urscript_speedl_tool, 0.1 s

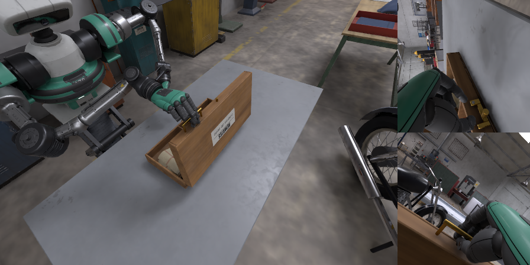R -35 391 386, 51 78 -36, 63 -62 -46, 0, tips 16 45 122, 24 53 126, 5 49 125, -10 41 59, -22 40 54. L -157 610 691, 61 67 -43, 59 -1 81, 13, tips 15 -27 124, 15 -67 125, 6 -43 74, -10 -40 66, -22 -39 59. Base. Camera 681, -4 75 66, 100 5 0

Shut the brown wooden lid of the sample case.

speedl(in_tool([0.000, -0.218, -0.080, 0.09, 0.01, 0.00]), a=5) # right
rq_move(255) # right
set_thumb([0.010, 0.012, 0.005]) # right
set_index([0.000, 0.000, 0.000]) # right
set_middle([0.000, 0.000, 0.000]) # right
set_ring([-0.001, 0.000, -0.012]) # right
set_little([-0.011, 0.008, -0.011]) # right
speedl(in_tool([0.000, 0.000, 0.000, 0.00, 0.00, 0.00]), a=5) # left
rq_move(220) # left
set_thumb([0.000, 0.000, 0.000]) # left
set_index([0.000, 0.000, 0.000]) # left
set_middle([0.000, 0.000, 0.000]) # left
set_ring([0.000, 0.000, 0.000]) # left
set_little([0.000, 0.000, 0.000]) # left
set_base([0.000, 0.000, 0.00])
